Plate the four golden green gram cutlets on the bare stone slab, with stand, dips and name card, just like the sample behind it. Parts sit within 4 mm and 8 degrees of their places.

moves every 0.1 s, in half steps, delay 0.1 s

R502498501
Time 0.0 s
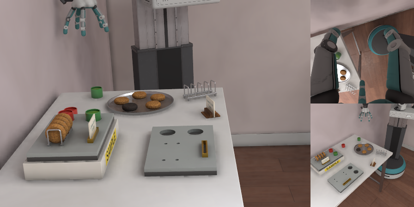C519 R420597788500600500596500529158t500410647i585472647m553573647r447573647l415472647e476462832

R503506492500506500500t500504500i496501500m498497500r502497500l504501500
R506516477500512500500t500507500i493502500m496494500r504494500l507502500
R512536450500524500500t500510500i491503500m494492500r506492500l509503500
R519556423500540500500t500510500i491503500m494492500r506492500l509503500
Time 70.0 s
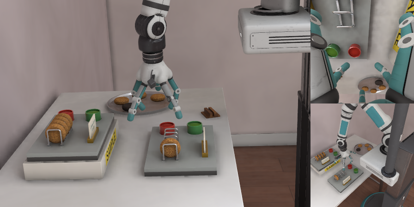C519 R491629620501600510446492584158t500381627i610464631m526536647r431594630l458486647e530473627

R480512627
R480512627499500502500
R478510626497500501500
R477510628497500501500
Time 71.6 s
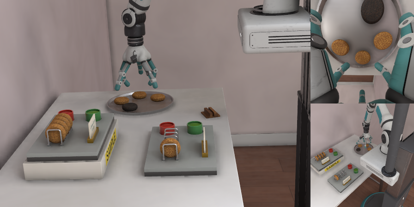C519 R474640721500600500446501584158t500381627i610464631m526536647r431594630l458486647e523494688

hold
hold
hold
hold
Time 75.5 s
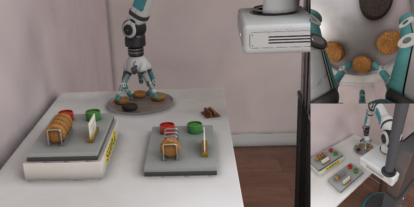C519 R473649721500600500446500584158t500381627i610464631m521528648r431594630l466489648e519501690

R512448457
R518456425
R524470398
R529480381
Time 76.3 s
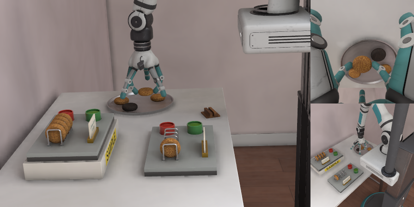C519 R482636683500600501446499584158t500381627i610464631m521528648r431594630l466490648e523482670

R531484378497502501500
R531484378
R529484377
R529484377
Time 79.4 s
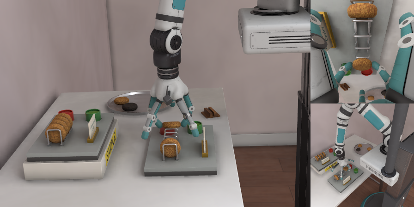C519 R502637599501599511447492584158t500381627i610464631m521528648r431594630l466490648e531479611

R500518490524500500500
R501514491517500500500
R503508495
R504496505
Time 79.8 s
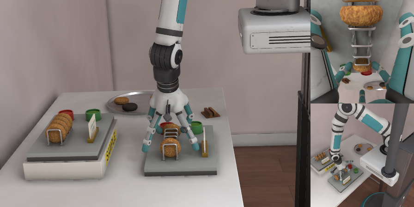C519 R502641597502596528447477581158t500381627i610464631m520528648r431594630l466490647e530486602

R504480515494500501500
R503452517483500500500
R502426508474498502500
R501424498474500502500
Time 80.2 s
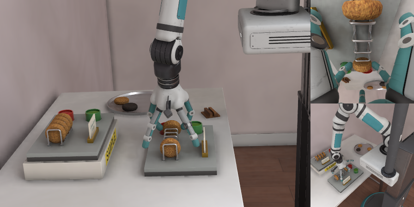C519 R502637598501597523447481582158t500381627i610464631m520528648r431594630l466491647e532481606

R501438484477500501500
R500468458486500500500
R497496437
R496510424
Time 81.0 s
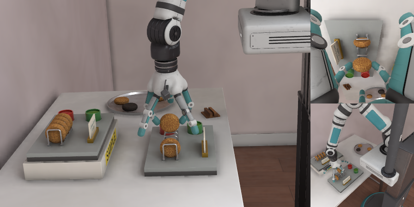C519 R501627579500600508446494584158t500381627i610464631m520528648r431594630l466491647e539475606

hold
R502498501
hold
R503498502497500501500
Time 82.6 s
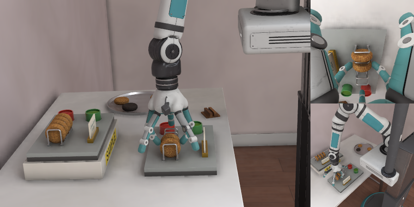C519 R500639576500600495446504584158t500381627i610464631m520528648r431594630l466491647e532483604

hold
Rm502503500l497499500
Rm502502499l498499499
Rm502502499l498499499
Rm502503500l496499500
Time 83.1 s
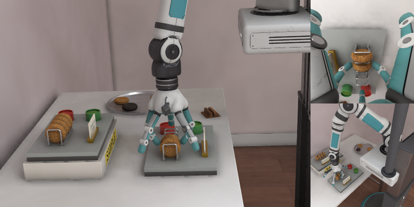C519 R500639576500600495446504584158t500381627i610464631m521529647r431594630l464490647e532483604

Rm503504501l495499501
Rm502504500l496498500
Rm502503500l497498500
Rm502503499l497498499
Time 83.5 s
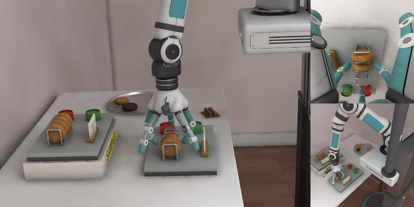C519 R500639576500600495446504584158t500381627i610464631m524533647r431594630l460488647e532483604

Rl498498500
Rm502502500
Rl499499500
hold
R502496501
R502486501
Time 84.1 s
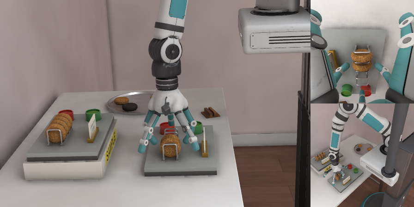C519 R500639576500600495446504584158t500381627i610464631m526536647r431594630l457486647e532483604

R502470504
R499450512500498500500
R496440524500496500500
R487452554500492500500
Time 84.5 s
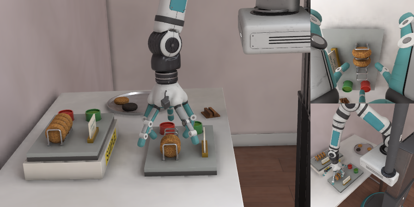C519 R500633577500600495446504584158t500381627i610464631m526536647r431594630l457486647e535478607

R478474582502488501500
R469494605502484501500
R464506616503482499500
R463510620503482499500
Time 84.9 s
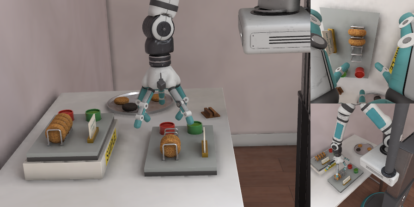C519 R495627593500600495439504579158t500381627i610464631m526536647r431594630l457486647e535473617

R465512621502482501500
R466512620502482501500
R466512620503482499500
R465512621504482501500
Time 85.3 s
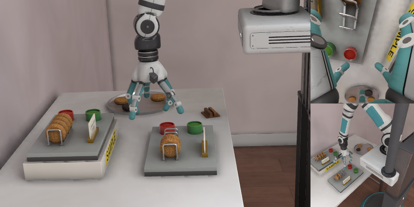C519 R487630618501600495429504570158t500381627i610464631m526536647r431594630l457486647e528474631

R462512622503482502500
R465512621502482501500
R463512620502482501500
R463512620503482502500
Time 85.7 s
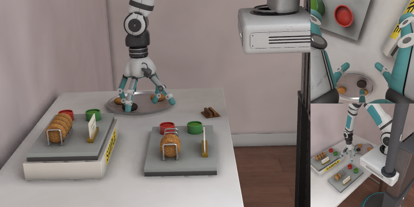C519 R479633644501600497420503560158t500381627i610464631m526536647r431594630l457486647e522478646

R463512620503482502500
R465512621504482501500
R465512621504482501500
R464512619502482501500
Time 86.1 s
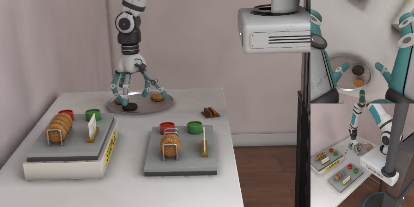C519 R471635670501600498412502548158t500381627i610464631m526536647r431594630l457486647e519484660

R464510619502484501500
R465510614503484502500
R469510605503484502500
R477508579502488501500
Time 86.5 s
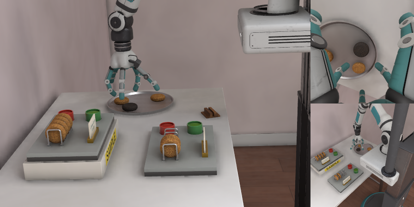C519 R463638696500600499407501536158t500381627i610464631m526536647r431594630l457486647e517492674

R486504551502492501500
R494500523
hold
hold
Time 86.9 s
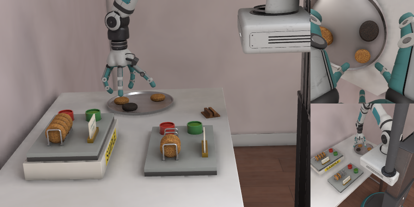C519 R459640708500600499405500530158t500381627i610464631m526536647r431594630l457486647e516497680

hold
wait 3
R501498498
hold
hold
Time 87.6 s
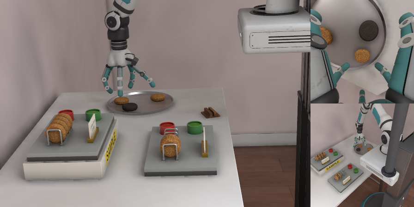C519 R459639708500600500405500530158t500381627i610464631m526536647r431594630l457486647e516497680

hold
R503506499
R503514499
R503524499
R504532498
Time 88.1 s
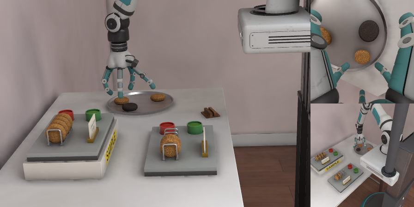C519 R459642708500600500405500530158t500381627i610464631m526536647r431594630l457486647e516498680

R504536498
R503534499
R502524501
R503514499
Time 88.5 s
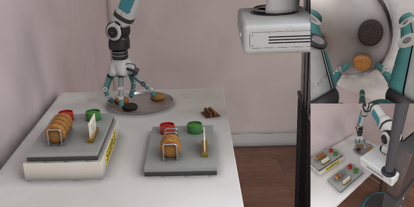C519 R460649708500600500405500530158t500381627i610464631m526536647r431594630l457486647e513503681

R501504498
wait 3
Rm498498501l502501501
hold
Rl502501501
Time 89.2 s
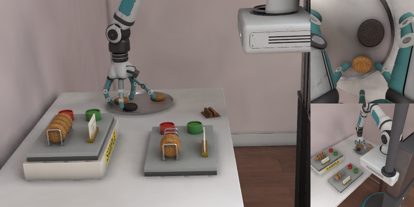C519 R459651708500600500405500530158t500381627i610464631m526535647r431594630l458486647e512505681

Rm498497500l504501500
Rm497496500l504501500
Rl504501500
Rm497496500l504501500
Rm497496499l504501500
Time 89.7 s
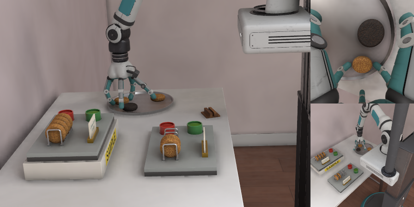C519 R459651708500600500405500530158t500381627i610464631m523531648r431594630l462488648e512505681

Rm497496499l504501499
Rm497496499l505502499
Rm497496499
Rm496496499l505503499
R502496501m496496498
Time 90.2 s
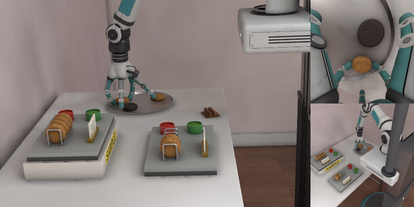C519 R459651708500600500405500530158t500381627i610464631m521528647r431594630l466488648e512505681

R502484501m495496498l505504498
R502470497
R509454480500504500500m494497498
R520446458500508500500
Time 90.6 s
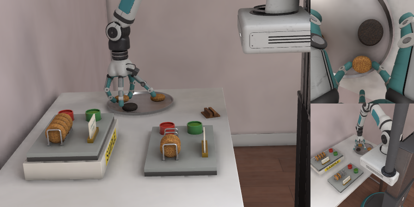C519 R459648707500600500405500530158t500381627i610464631m520527647r431594630l466489647e513502681

R532454425500514500500
R542470398500518500500
R547480382500520500500
R548482378500522500500
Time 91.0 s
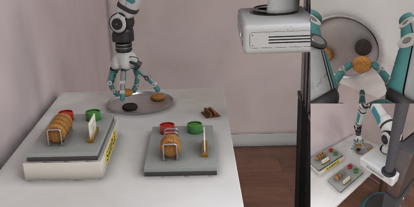C519 R465639693499600500408499539158t500381627i610464631m519528647r431594630l466489647e517490672

R551482377498522499500
R551482377498522499500
R550482379498522499500
R550484379498522499500
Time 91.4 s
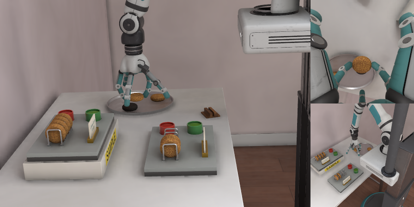C519 R476635666500600501416499554158t500381627i610464631m519528647r431594630l466489647e520481657

R550484379498524499500
R550482379498524499500
R550482379497522501500
R550484379497522501500
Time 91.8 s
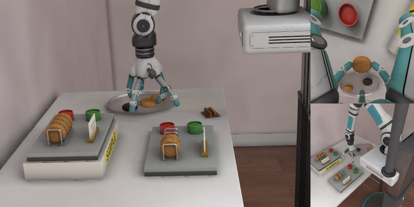C519 R486632639500600501427500568158t500381627i610464631m519528647r431594630l466489647e525475641

R550484379498522499500
R549484380498522499500
R545492390498520499500
R538500407498516499500
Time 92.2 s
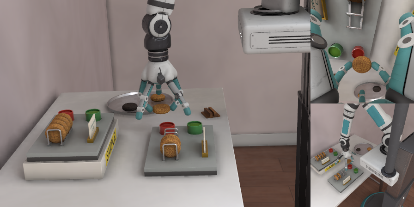C519 R496629613500600501439499579158t500381627i610464631m519528647r431594630l466489647e532472626

R525508439497512501500
R512510469
R505506489498502499500
hold
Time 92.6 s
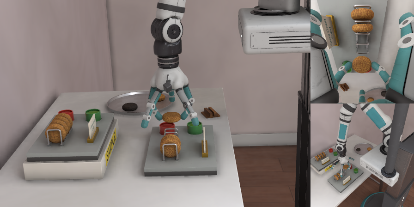C519 R502630598500600500446500584158t500381627i610464631m519528647r431594630l466489647e535473617

hold
hold
hold
hold
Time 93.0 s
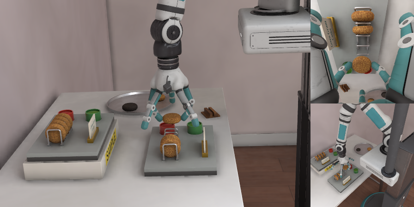C519 R502630598500600500446500584158t500381627i610464631m519528647r431594630l466489647e535473617

R502500504
hold
R502498504
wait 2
R501506503
R501516503502500501500
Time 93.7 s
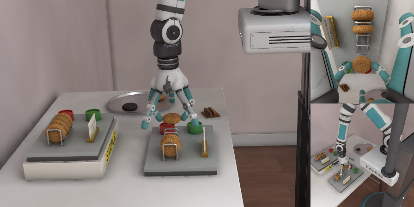C519 R502631598500600500446500584158t500381627i610464631m519528647r431594630l466489647e535473617

R501522503510500500500
R502526501517500500500
R501526498524498500500
R501524496527500499500
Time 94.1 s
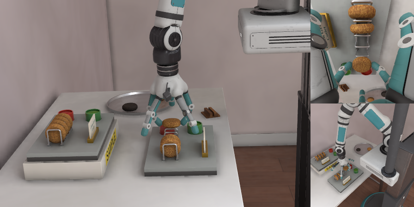C519 R502635599501600507446495584158t500381627i610464631m519528647r431594630l466489647e532477613

R501520491527500499500
R502518489522500500500
R501514491514500500500
R501506498507500500500
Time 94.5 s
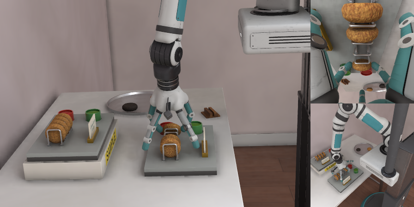C519 R502640597501597525446479582158t500381627i610464631m519528647r431594630l466490647e530484604

R503490507500500500500
R504474515492500502500
R504446515480500501500
R502424508473500501500
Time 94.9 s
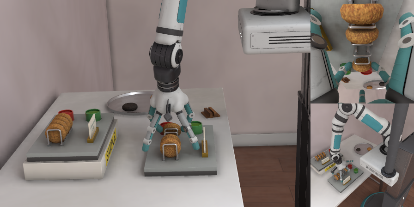C519 R502639598501596526446478581158t500381627i610464631m518528647r431594630l466490647e531483604

R502428494474500502500
R500448476480500501500
R498480450
R497504434496500499500
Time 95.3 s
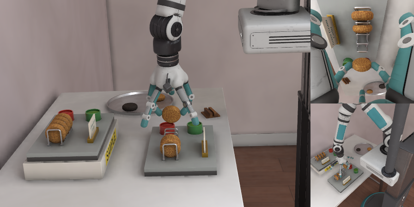C519 R502625596500600509446493584158t500381627i610464631m518528647r431594630l466490647e539471615

R499512441
R498508460
R501502481
R502498497500500500500
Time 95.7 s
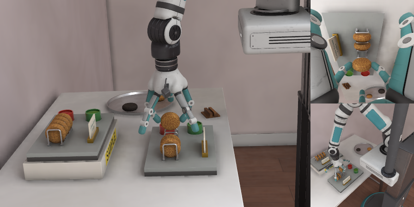C519 R501627584500600507446494584158t500381627i610464631m519528647r431594630l466490647e538474609

hold
R502498501
hold
R503498502492500502500
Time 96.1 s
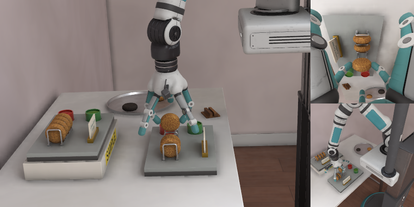C519 R501627583501600507446494584158t500381627i610464631m519528647r431594630l466490647e538474608

R502498504484500501500
R502500508478500500500
R502504508476500500500
R500514507479500502500
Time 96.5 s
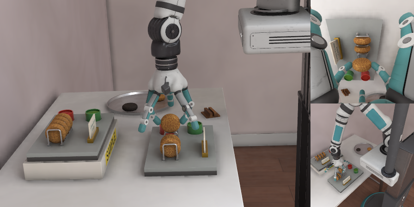C519 R501627583500600495446504584158t500381627i610464631m519528647r431594630l466490647e538473611

R499528504486500503500
R502540504
R502544501497500501500
R502536501
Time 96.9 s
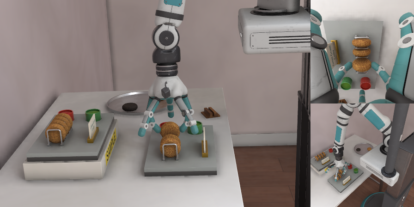C519 R500634584499599487446511583158t500381627i610464631m518528647r431594630l466490647e533476612

R503524502
R503512502
hold
R502498501
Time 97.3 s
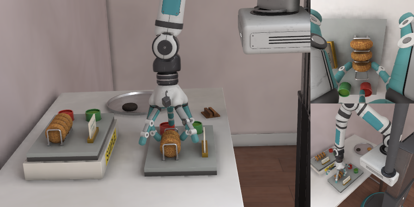C519 R501639584499599486446511583158t500381627i610464631m518528647r431594630l466490647e529481610

hold
hold
Rm502502499l497499499
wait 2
Rm502504500l496499500
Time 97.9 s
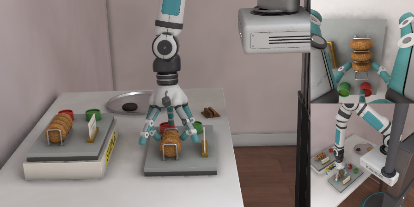C519 R500639584499599486446511583158t500381627i610464631m520529646r431594630l463489646e529481610

Rm503504501l495498501
Rm503504501l495498501
Rm504503500
Rm503503500l498499500
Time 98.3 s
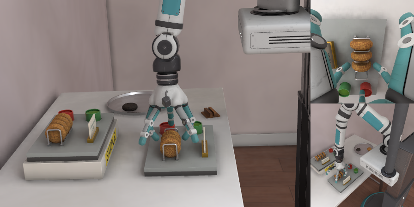C519 R500639584499599486446511583158t500381627i610464631m523533647r431594630l459487647e529481610

Rm503503500
Rm502502500
hold
hold
R503484502
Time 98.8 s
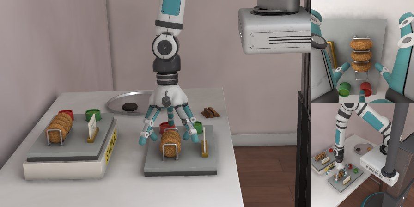C519 R500639584499599486446511583158t500381627i610464631m526536647r431594630l457486647e529481610

R502468504
R501450513500502500500
R501440527502504501500
R499452558503508499500
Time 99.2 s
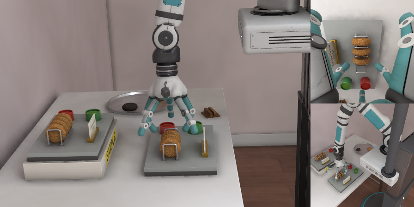C519 R500632585499599486447511584158t500381627i610464631m526537647r431594630l457486647e533476613

R495476589503514499500
R490498612503518499500
R488508626503520499500
R491512630506520499500
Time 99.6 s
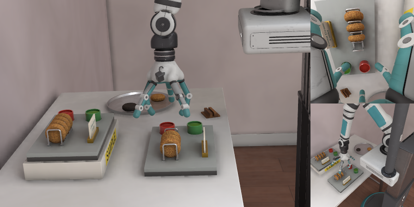C519 R499627605498599488456510589158t500381627i610464631m526537647r431594630l457486647e535470624

R492514631506520499500
R492516631506520499500
R492516631506520499500
R491516630506520499500
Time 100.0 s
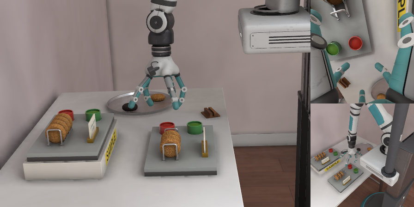C519 R496630633497600491470508595158t500381627i610464631m526537647r431594630l457486647e530471639

R489514631506520499500
R489514631506520499500
R491514630506520499500
R491516630506520499500
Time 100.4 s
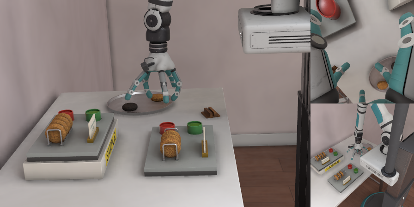C519 R494633660497600494485505599158t500381627i610464631m526537647r431594630l457486647e527474655

R489516631506520499500
R488514630507520497500
R488514630505520496500
R488514626504520498500
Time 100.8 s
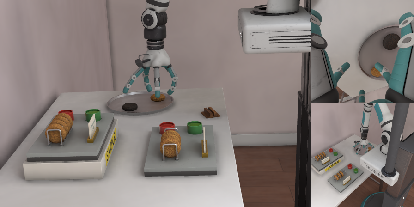C519 R491637688498600497500503600158t500381627i610464631m526537647r431594630l457486647e527479671

R491512615506518499500
R494508586506514499500
R496506555503508499500
R496502527503504499500
